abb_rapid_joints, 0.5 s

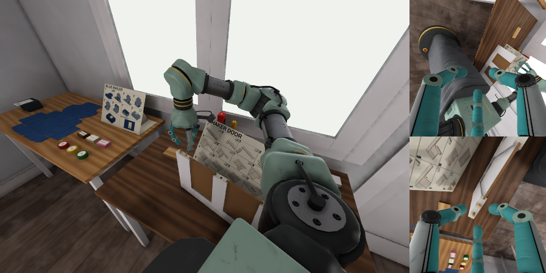R joints 86 63 -67 113 -137 138 85, 426 -347 313, 1 0 -100, -5 100 0, 46, tips 0 -31 147, 27 15 147, -26 15 147. L joints 112 69 -78 107 -83 112 -14, 387 264 471, 0 -58 -82, 88 -38 27, 46, tips 0 31 146, 27 -15 146, -27 -16 146. Torso joints 418. Base. Head -48 38. Camera 83 -62 685, 52 -59 -62, -74 -67 0
T_ROB_R: MoveAbsJ [85.9,63.4,-67.2,113.3,-137.2,138.1,85.0], vmax, fine, tool0;
T_ROB_R: g_MoveTo 45.5;
T_ROB_R: Set_thumb [0.0,-30.9,146.9];
T_ROB_R: Set_index [26.7,15.4,146.8];
T_ROB_R: Set_middle [-26.5,15.4,146.9];
T_ROB_L: MoveAbsJ [111.5,68.5,-77.6,107.1,-83.5,111.5,-13.7], vmax, fine, tool0;
T_ROB_L: g_MoveTo 45.9;
T_ROB_L: Set_thumb [0.0,31.0,146.4];
T_ROB_L: Set_index [26.7,-15.1,146.4];
T_ROB_L: Set_middle [-27.0,-15.5,146.4];
Set_torso [417.6];
Set_base [0.0,0.0,0.0];
Set_head [-48.1,38.0];

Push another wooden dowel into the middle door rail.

T_ROB_R: MoveAbsJ [90.4,84.6,-71.1,105.2,-137.5,138.4,64.1], vmax, fine, tool0;
T_ROB_R: Set_thumb [0.0,-31.0,146.9];
T_ROB_R: Set_index [26.2,15.5,146.6];
T_ROB_R: Set_middle [-26.6,15.3,146.8];
T_ROB_L: MoveAbsJ [111.5,68.4,-77.7,107.0,-83.5,111.6,-13.8], vmax, fine, tool0;
T_ROB_L: g_MoveTo 45.8;
T_ROB_L: Set_thumb [0.0,31.6,146.3];
T_ROB_L: Set_index [26.5,-15.1,146.4];
T_ROB_L: Set_middle [-26.6,-15.2,146.3];
Set_head [-48.0,38.0];
